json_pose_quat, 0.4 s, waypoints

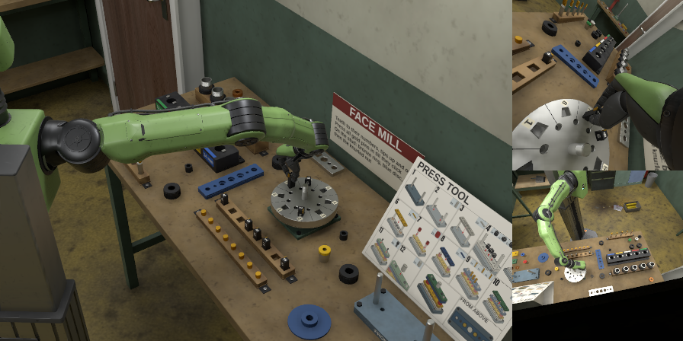R 400 -617 901, 8 -11 -99, 80 61 0, 4, tips 15 33 125, 16 58 125, 7 45 63, -10 43 55. Base. Camera -1043 -579 2063, 78 3 -62, 4 -100 -1
{"arm": {"position": [0.400, -0.617, 0.901], "rotation": [0.063, 0.443, 0.894, -0.033], "gripper": 0.004, "thumb": [0.015, 0.033, 0.125], "index": [0.016, 0.058, 0.125], "middle": [0.007, 0.045, 0.063], "ring": [-0.010, 0.043, 0.055]}, "base": [0.000, 0.000, 0.000]}

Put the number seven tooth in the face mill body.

{"arm": {"position": [0.400, -0.617, 0.893], "rotation": [0.072, 0.451, 0.889, -0.040], "gripper": 0.000, "thumb": [0.017, 0.048, 0.120], "index": [0.018, 0.044, 0.121], "ring": [-0.010, 0.042, 0.056]}}
